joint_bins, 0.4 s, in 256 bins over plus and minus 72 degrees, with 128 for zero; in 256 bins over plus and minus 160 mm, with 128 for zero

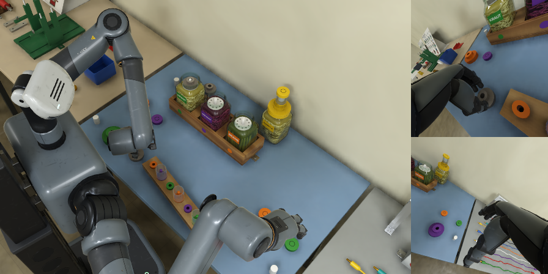R joints -39 76 83 121 100 -97 12, 338 -503 330, 0 0 -100, 100 0 0, 96, tips 17 -13 122, 29 106 123, 6 107 125, -18 107 121. L joints 106 34 -100 131 -92 97 -5, 285 73 40, 1 0 -100, -50 -87 0, 32, tips 17 -23 124, 26 -72 125, 6 -72 125, -13 -40 67. Torso joints 550. Base. Camera -1 -706 1207, 35 47 -81, 81 -58 1

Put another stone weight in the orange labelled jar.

128 128 128 128 128 128 128 255 128 128 128 128 128 128 128 128 128 128 128 128 126 126 126 127 125 127 129 47 128 124 128 128 133 128 128 133 128 128 128 128 128 128 128 128
